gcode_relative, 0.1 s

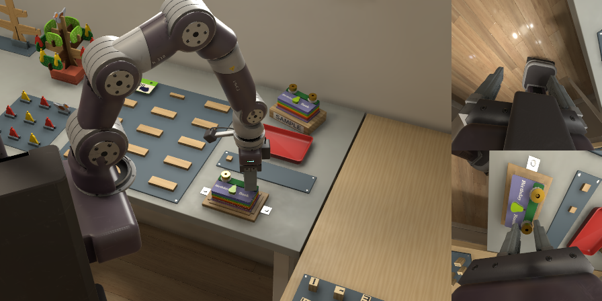R 72 -518 66, 0 -1 -100, 95 -32 0, 30. L 451 236 100, 0 0 -100, 0 -100 0, 94. Base. Camera -987 -96 1235, 69 -24 -69, -35 -94 -3

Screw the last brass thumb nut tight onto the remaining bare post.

T1 G91 G1 X-0.2 Y-0.3 Z0.3 A0.1 B0.2 C11.7 S29.7
